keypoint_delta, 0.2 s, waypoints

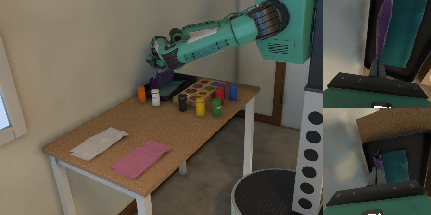R 0 675 1990, -23 96 17, 78 28 -56, 2. L -95 675 1851, -24 96 16, 78 29 -56, 2. Base. Camera 779, -3 43 90, 100 8 0

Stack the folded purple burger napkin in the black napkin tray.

R511511492500499499493497504 L512511491494497506501499500 B500500500
